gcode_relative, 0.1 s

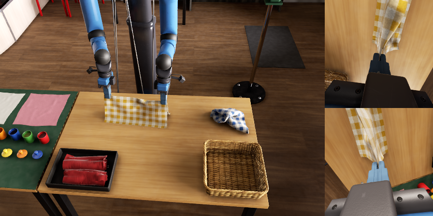R 423 -39 151, 16 0 -99, 99 4 16, 3. L 412 257 151, 16 0 -99, -99 -3 -16, 2. Base. Camera 1403 510 1156, -67 -18 -72, -22 97 -3

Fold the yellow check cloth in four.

T1 G91 G1 X-0.5 Y-6.6 Z10.4 A0.1 B-1.3 C-2.2 S4.7
T2 G91 G1 X11.8 Y-5.9 Z10.2 A0.1 B-1.1 C-2.0 S1.3
